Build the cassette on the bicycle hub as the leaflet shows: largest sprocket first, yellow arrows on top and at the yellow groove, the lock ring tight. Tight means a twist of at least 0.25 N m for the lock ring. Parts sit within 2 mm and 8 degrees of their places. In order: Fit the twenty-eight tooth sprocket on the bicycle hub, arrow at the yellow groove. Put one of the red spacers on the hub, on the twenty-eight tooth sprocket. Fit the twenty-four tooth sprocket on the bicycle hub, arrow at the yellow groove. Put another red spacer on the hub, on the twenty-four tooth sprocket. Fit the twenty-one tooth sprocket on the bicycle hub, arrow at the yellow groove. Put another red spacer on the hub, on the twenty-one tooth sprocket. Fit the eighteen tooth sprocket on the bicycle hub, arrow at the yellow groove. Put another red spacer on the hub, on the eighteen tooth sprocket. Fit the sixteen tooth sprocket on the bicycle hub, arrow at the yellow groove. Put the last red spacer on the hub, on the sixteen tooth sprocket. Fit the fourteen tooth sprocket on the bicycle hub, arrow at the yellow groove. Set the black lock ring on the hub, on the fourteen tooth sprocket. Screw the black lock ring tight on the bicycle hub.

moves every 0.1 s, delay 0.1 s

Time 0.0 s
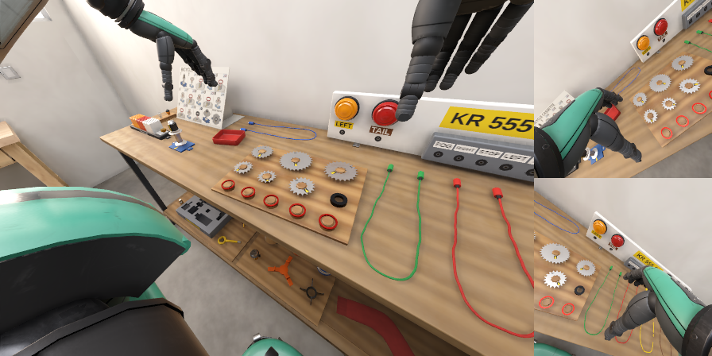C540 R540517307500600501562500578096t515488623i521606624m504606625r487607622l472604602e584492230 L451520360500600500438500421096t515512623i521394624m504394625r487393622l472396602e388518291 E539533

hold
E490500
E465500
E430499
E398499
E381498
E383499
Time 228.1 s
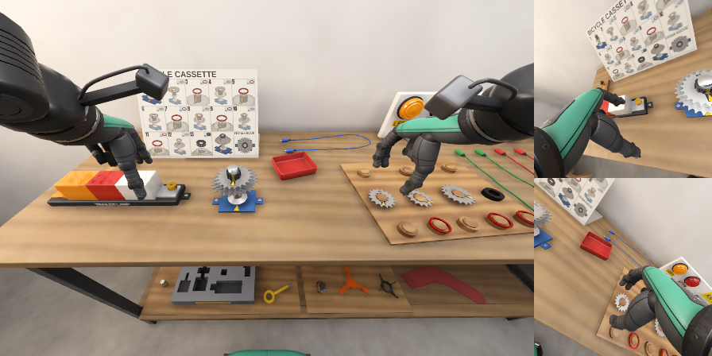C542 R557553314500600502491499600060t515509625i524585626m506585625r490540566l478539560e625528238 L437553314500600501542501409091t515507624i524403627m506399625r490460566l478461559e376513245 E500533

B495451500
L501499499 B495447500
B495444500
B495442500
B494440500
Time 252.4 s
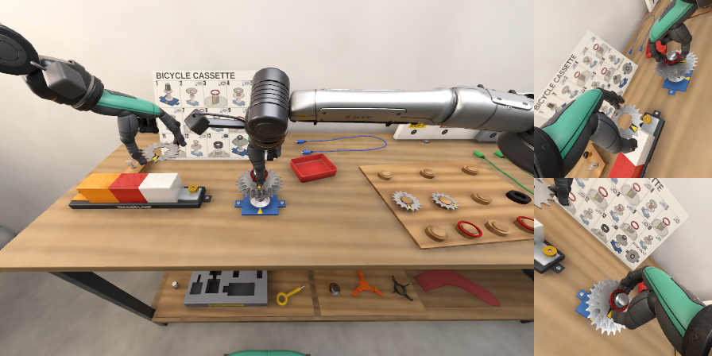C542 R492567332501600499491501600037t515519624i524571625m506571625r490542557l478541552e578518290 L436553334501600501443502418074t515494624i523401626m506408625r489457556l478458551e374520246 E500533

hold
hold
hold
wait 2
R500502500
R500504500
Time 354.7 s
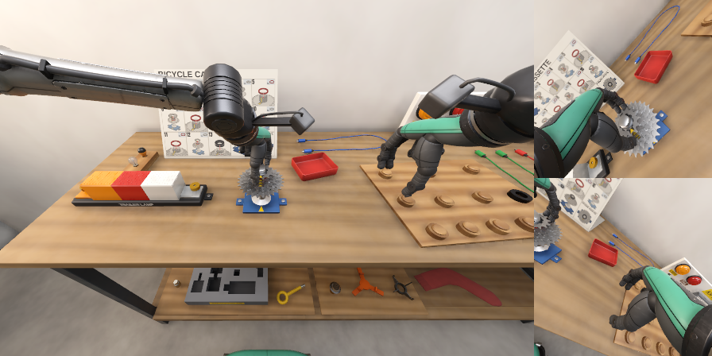C542 R558553313500600501500499600060t515509624i524584625m506585625r490540566l478539559e624528238 L492566334501600501478501402056t514491625i524419626m506419626r490457556l478458551e407503280 E500533

Lt500502500i500497500m500497500
Lt500503500i500497500m500497500
Lt500508500i500491500m500490500r500502504l500501503
Lt501509500i500490500m500490500r500501504
Lt501505500r500502507l501502506
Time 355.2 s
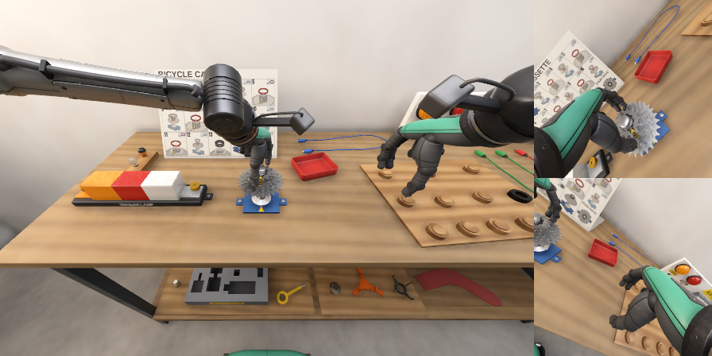C542 R558553313500600501500499600060t515509624i524584625m506585625r490540566l478539559e624528238 L492566334501600501478501402069t514496625i524412626m506412626r490458558l478459552e407503280 E500533

Lr500500504l501501503
Lr500500504l500500503
Li499500500r500500502l500500502
Lr500500502
Lr500500502
Ll501500501
Lr500501501
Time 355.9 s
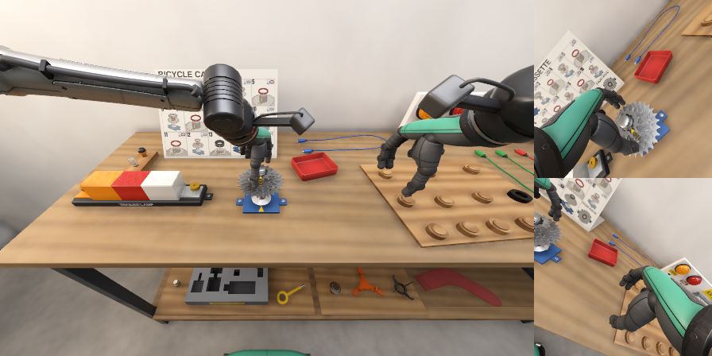C542 R558553313500600501500499600060t515509624i524584625m506585625r490540566l478539559e624528238 L492566334501600501478501402078t515500625i523407626m506407626r490459565l478460558e407503280 E500533

hold
Lr500501501l500501501
hold
L500495500t500497500i500505500m500504500
L500486500t500491500i500509500
L497475497i500504500m500504500e498489492
L491467492t500498500i500504500m500505500e491487486
L479470482501499500500t500498500m500505500e479491479
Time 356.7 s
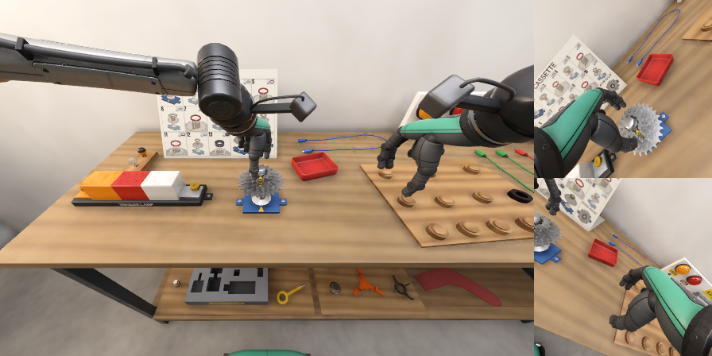C542 R558553313500600501500499600060t515509624i524584625m506585625r490540566l478539559e624528238 L492559333501600501478501402065t515492625i523413626m506411626r490460566l478461560e406501278 E500533

L464482470500497500500t500494500i500504500m500504499r500500499l501500499e465499471
L450493465500496501500t500501500i500501500r501500500l501500500e455508463
L442499469500496501500t500498500i500502500m500503500r500500499e451518458
L437500477500495500500t500502499i500500499m500500501r500500501e452528454
L435499484499495500500m500499500e456534451
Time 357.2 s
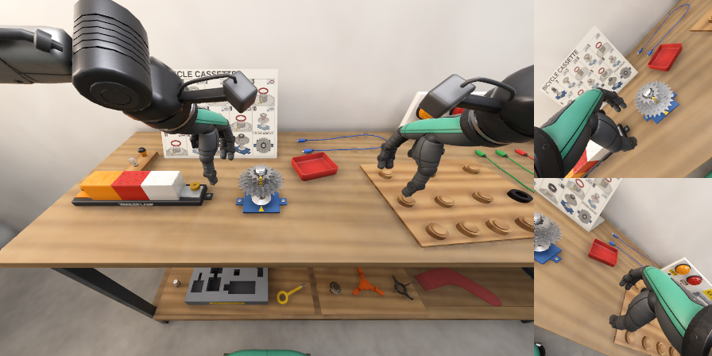C542 R558553313500600501500499600060t515509624i524584625m506585625r490540566l478539559e624528238 L470553319501600502483502401059t515491625i523416626m506416625r490460566l479461559e389502263 E500533

L438500488499496501500i500499500m500499500
L444500491499496501500
L453500493
L463500495500497501500r500500499
L476500497500498501500
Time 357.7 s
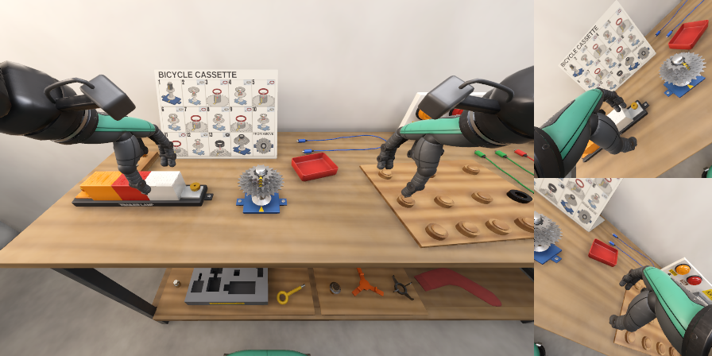C542 R558553313500600501500499600060t515509624i524584625m506585625r490540566l478539559e624528238 L442553314501600502490502401061t515491624i523415625m506416625r490460567l479461560e372520240 E500533

L489500499
hold
L500500500
hold
B500499500
B500496500
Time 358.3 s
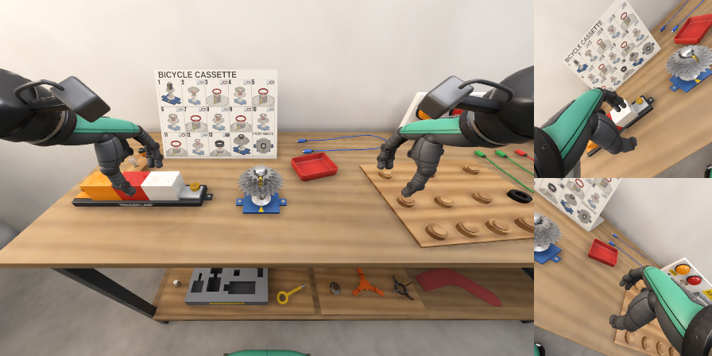C542 R558553313500600501500499600060t515509624i524584625m506585625r490540566l478539559e624528238 L438553313500600502491502400061t515491624i523415625m506416625r490460566l479461560e370525236 E500533

B500491500
B500485500
B500480500
B500475500
B500471500
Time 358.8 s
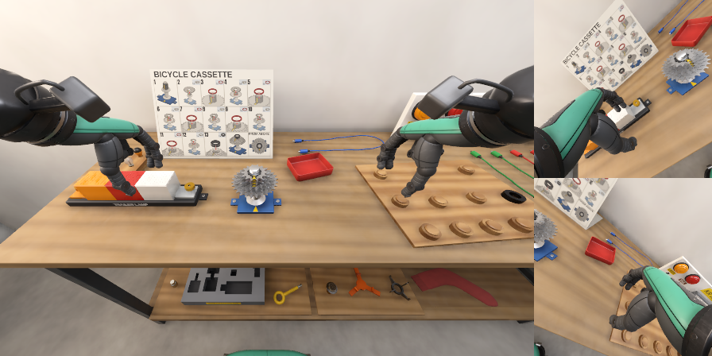C542 R558553313501600501500499600060t515509624i524584625m506585625r490540566l478539559e625528238 L438553313500600502491502400061t515491624i523415625m506416625r490460566l479461560e371525236 E500533

B500467500
B500462500
B500458500
B500454500
B500451500
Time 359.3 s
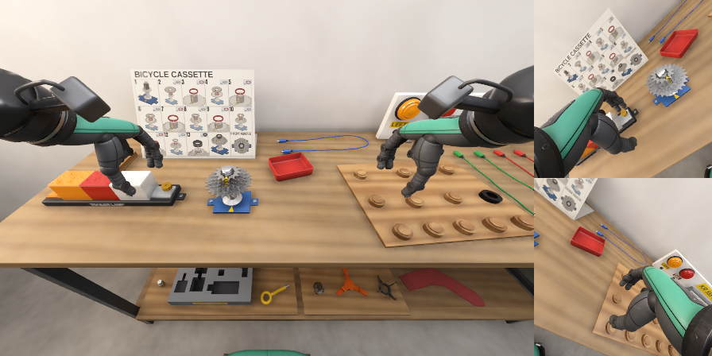C542 R558553313501600501500499600060t515509624i524584625m506585625r490540566l478539559e625528238 L438553313500600502491502400061t515491624i523415625m506416625r490460566l479461560e371525236 E500533

B501447500
B501443500
B500440500
B500438500
B500437500
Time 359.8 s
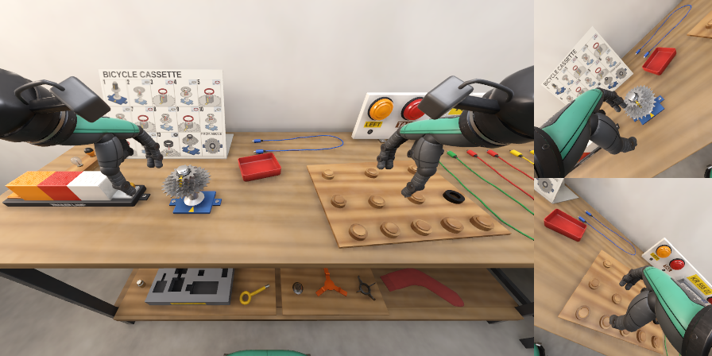C542 R558553313501600501500499600060t515509624i524584625m506585625r490540566l478539559e625528238 L438553313500600502491502400061t515491624i523415625m506416625r490460566l479461560e371525235 E500533

B500435501
B500433501
B501432500
B501431500
B500431500
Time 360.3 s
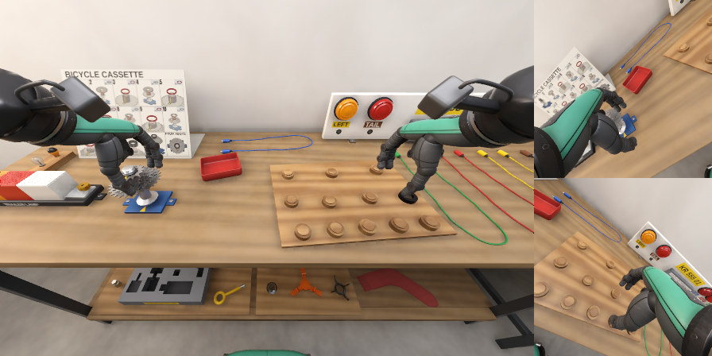C542 R558553313501600501500499600060t515509624i524584625m506585625r490540566l478539559e624528238 L438553313500600502491502400061t515491624i523415625m506416625r490460566l479461560e370525236 E500533

B500431500
B500432500
B500433500
B500434500
B500435500
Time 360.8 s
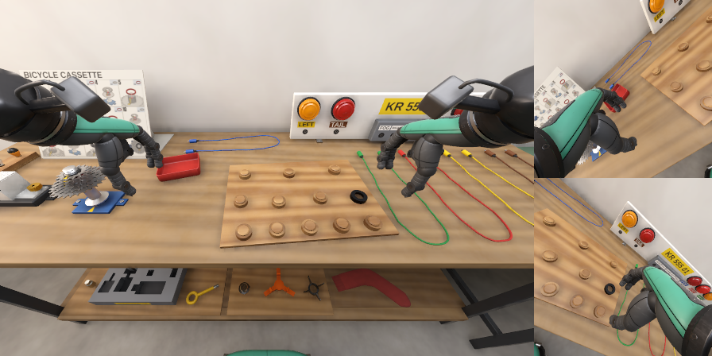C542 R558553313500600501500499600060t515509624i524584625m506585625r490540566l478539559e624528238 L438553313500600502491502400061t515491624i523415625m506416625r490460566l479461560e370525236 E500533

B501437501
B500439500
B500442500
B500445500
B501449500
